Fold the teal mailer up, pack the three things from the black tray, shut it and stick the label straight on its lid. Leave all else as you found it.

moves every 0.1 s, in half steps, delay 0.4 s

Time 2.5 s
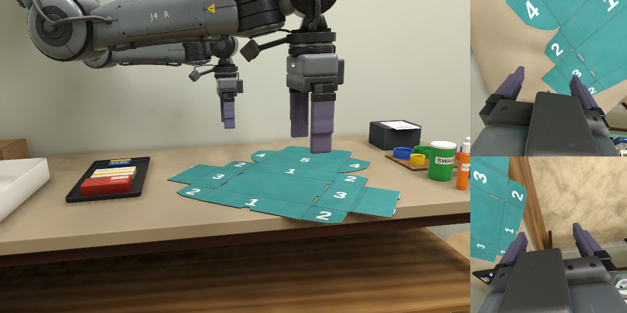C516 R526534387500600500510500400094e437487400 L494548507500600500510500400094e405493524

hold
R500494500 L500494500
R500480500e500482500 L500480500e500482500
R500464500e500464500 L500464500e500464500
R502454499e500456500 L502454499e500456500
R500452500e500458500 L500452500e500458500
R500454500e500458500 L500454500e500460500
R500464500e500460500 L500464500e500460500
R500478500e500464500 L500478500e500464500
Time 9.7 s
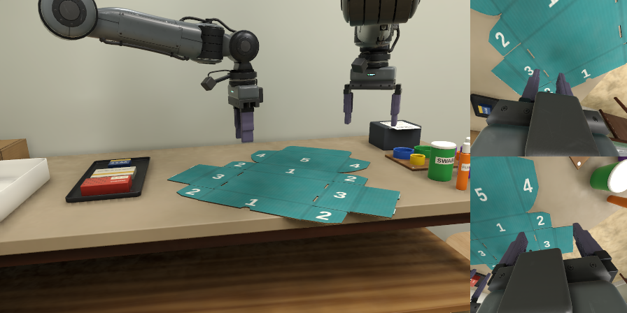C516 R577545465500600500587500451094e547479381 L503551465500600500523500403029e423477433

R396554489 L481542412498546501500
R400556489 L481546417499546498500
R412556489 L483548427499542498500
R429554491 L486544442498536501500
R459532495500500500500 L493526467498520501500
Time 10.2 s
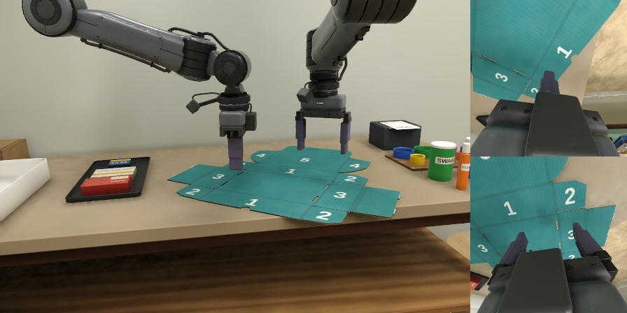C516 R547559461500600500587500450094e543479374 L498562440499600500478500402000e413475443

L499506489499506498500
hold
hold
R499520498 L501514502
R499536498 L499528503
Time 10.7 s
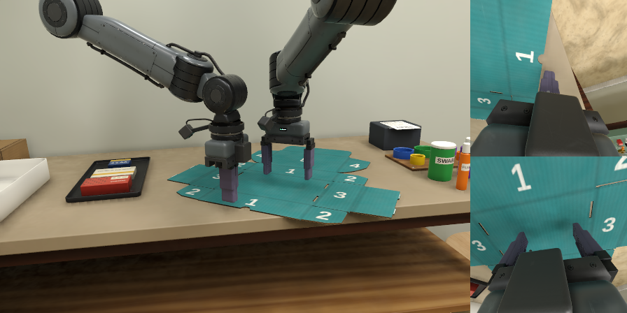C516 R529571459500600500586500450094e538479378 L494572425500600500450500414000e418476450

R499530498 L499528503
R500520496 L501522502
R499516494 L502514503
R499520489 L503504505
L508504514
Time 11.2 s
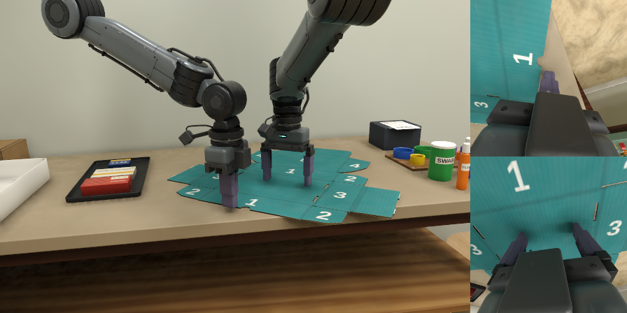C516 R529576459500600500586500450094e537478379 L494576425500600500450500414000e419476450

L512504521500500500500
L512504521
hold
hold
L504498511
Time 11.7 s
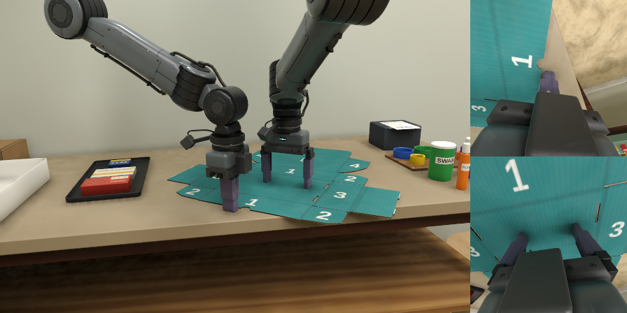C516 R529577459500600501586500450094e537478380 L494578426499600499450499414000e420476449

L504490511
L505480513
L505474513
R499522489498500501500 L509468516
L511462517503498496500
L515456524494498485500
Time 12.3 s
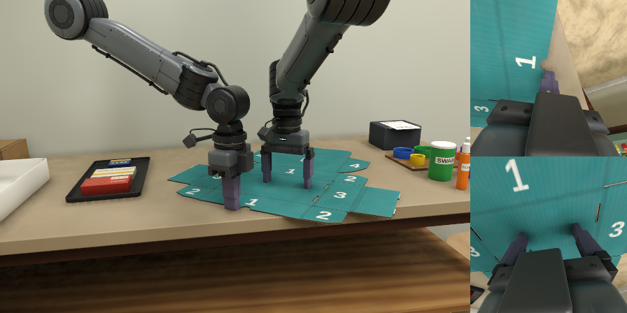C516 R529577459500600501586500450094e537478380 L495577427499600499449498414000e420476449

L521450534487500473500
L528454546486500467500
L534462557483498466500
L538476564484498468500
L537494566487498468500
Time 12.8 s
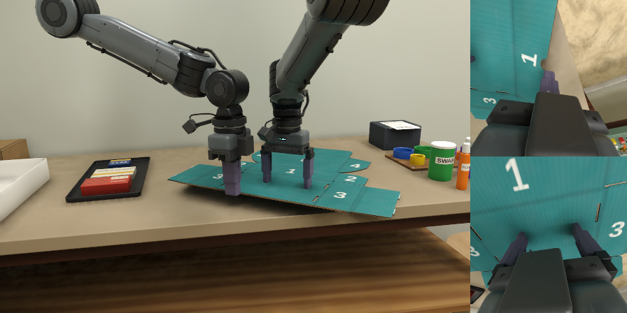C516 R529577459500600500586500450093e537478380 L496569429503600496450498414000e415475449

L529508561488498475500
L520516557492500482500
L514524554497500490500
L506528544498500497500
L502518529
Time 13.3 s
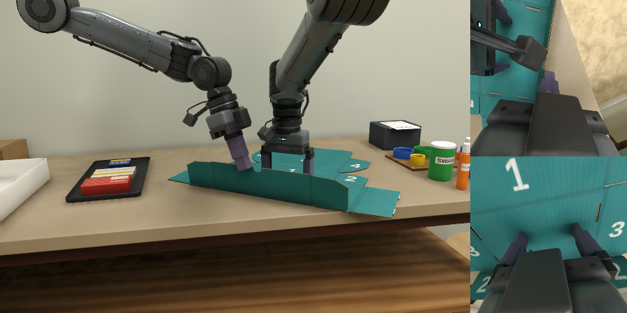C516 R529577459500600500586500450093e537478380 L503560440529594482449499414000e407472451

L498508513503498501500
hold
hold
hold
hold
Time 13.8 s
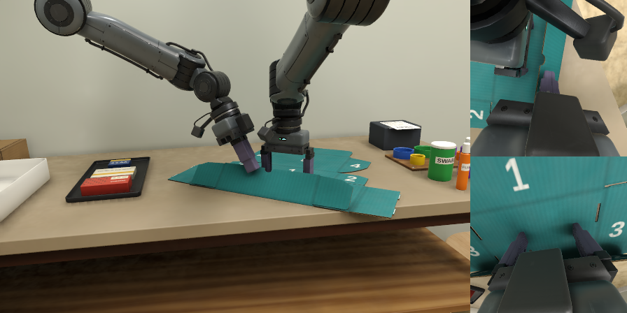C516 R529577459500600500586500450093e536478380 L508565452540588474449499414000e412472456

L492494502508496514500
L491488496512494525500
L491484484511492524500
L490484474508490518500
L487484468506488515500
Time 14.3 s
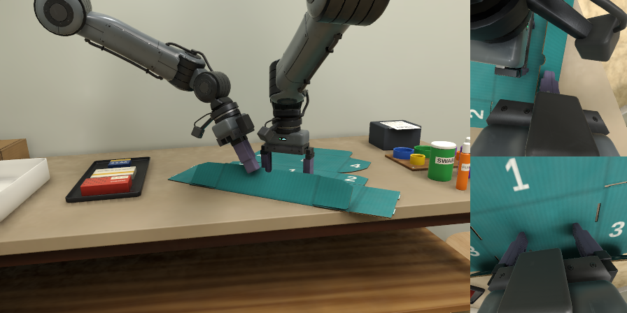C516 R529577459500600500586500450093e536478380 L508565453541588475449499414000e411472456

L487486464506488515500
L477494451507482521500
L462502439508476523500
L432512455506470519500
L408520487506466515500
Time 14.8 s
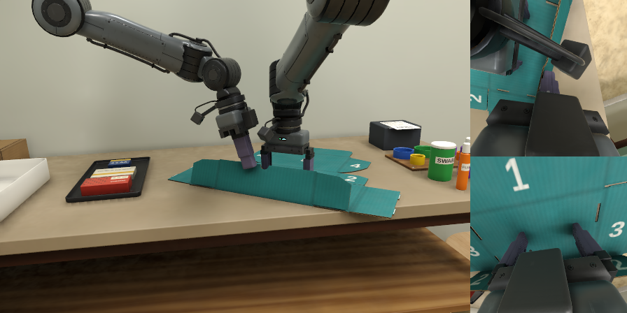C516 R529577459500600500586500450093e536478380 L506562448525596485456497410000e412474452

L406536516505466513500
L417548532504466511500
L434546555503466510500
L448534572503466510500
L467518585502466508500
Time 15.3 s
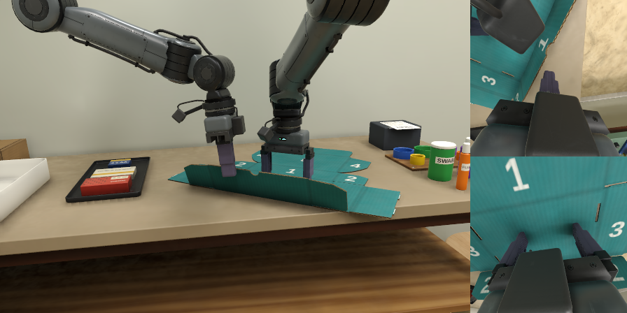C516 R529577459500600500586500450093e536478380 L491563437509600496481497402000e405471447

L484506587499464503500
L508500576500464500500
L529500557500464500500e539518492
L549500539500462500500
L558500523501462502500
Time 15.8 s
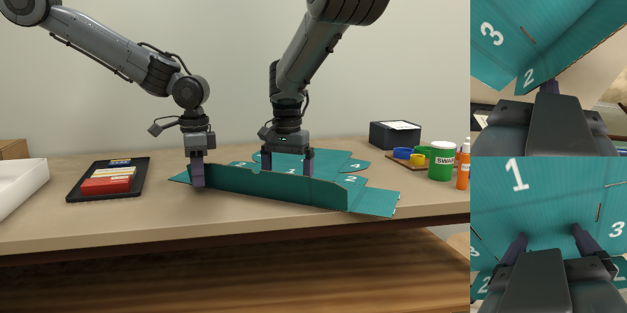C516 R529577459500600500586500450093e537478380 L475573454500600500514500401000e400469445

L573498500502464499500
R504500500500500500500 L493502495500504500500
hold
hold
hold
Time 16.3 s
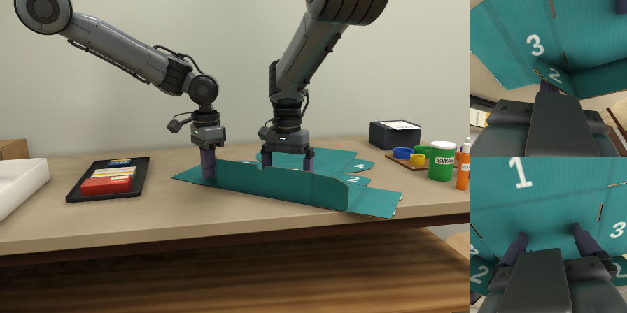C516 R528577459500600500586500449094e537478380 L483573468500600499548500412000e410474441

R506500499 L507500496
hold
R496504500
R498510497
R496514493
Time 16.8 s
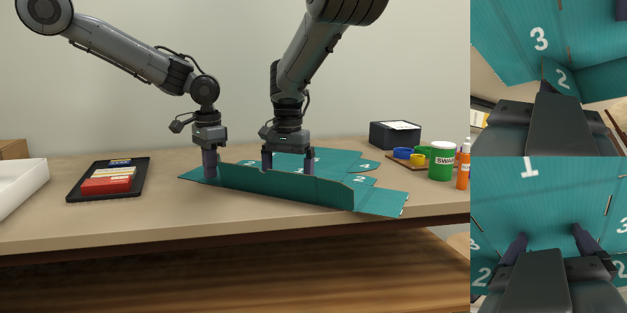C516 R529577459500600500586500449094e537478380 L482573468500600500547500412000e409474441

R495520491
R495520491500500500500
hold
hold
R500504496
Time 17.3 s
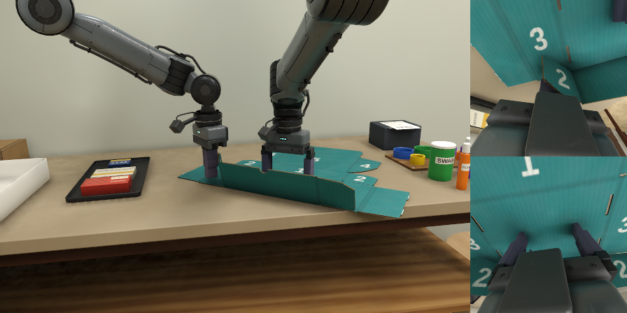C516 R529577459500600500586500449094e536478380 L482573468500600499547500412000e409474441

R506490499
R530488504500504500500
R550496507500508500500
R536508503500506500500
R508516498 L501500502500502500500
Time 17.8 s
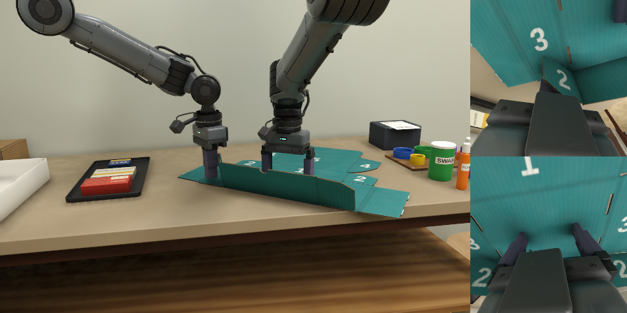C516 R529577458500600500586500449094e537478380 L482574468500600500547500412000e409474442

R496518493 L508500507500512500500
R495518491 L523498512500520500500
R497520490 L537498514498504497500
L546500509494482494500
L552500494492470490500
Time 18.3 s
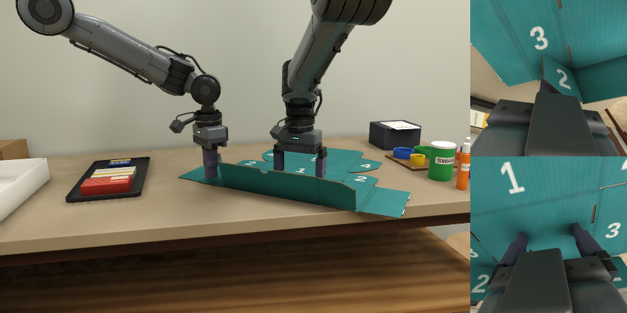C516 R536577459500600500584500446094e538478380 L482573468500600499545500411000e409474442

L554500482492468490500
L541500475493468495500
L528500473495470498500
L519500473497470499500
L514500472498470501500
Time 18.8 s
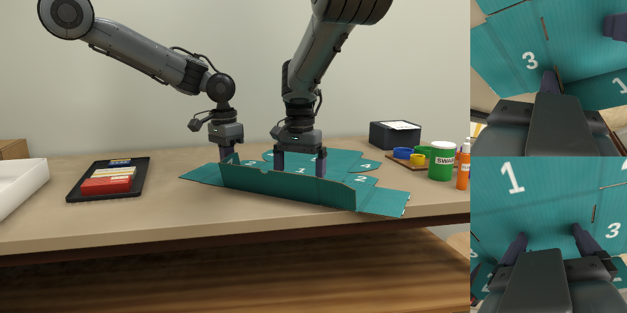C516 R536577459500600500584500446094e538478380 L495573469506600496553493415000e418476441

L509500470498472501500
L504500470498476501500
L500500475498480501500
L498500480498484501500
L498500488
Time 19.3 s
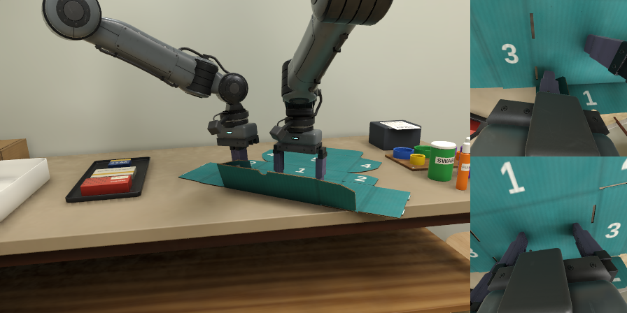C516 R536577459500600500584500446094e538478380 L502573462508599494575490435000e424477434

hold
hold
hold
hold
L496500497
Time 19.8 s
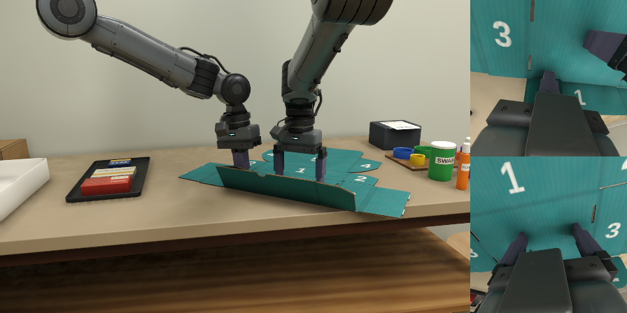C516 R536577459500600500584500446094e538478380 L502573458508599494584490446000e423477429

hold
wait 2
L490500528506500510500
L482500558511498519500
L469500560
L459502546502500503500
